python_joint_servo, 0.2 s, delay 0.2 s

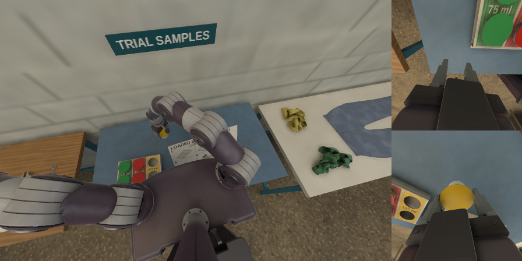R joints -33 60 24 61 -1 35 -5, 471 72 129, 0 -1 -100, 62 -78 1, 74. L joints 67 39 39 97 0 6 -83, 185 488 126, 0 0 -100, -26 -97 0, 42. Torso joints 949. Base. Camera 5 -16 926, 45 -14 -88, -30 -95 0
right.servo_j([-0.568, 1.050, 0.413, 1.059, -0.017, 0.619, -0.093])
right.gripper.move(0.074)
left.servo_j([1.177, 0.678, 0.672, 1.696, 0.005, 0.097, -1.445])
left.gripper.move(0.042)
torso.move(0.949)
base.move(0.000, 0.000, 0.000)

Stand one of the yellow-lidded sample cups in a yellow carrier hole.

right.servo_j([-0.750, 1.174, 0.322, 0.911, -0.008, 0.729, 0.081])
right.gripper.move(0.068)
left.servo_j([1.178, 0.677, 0.673, 1.698, 0.010, 0.096, -1.451])
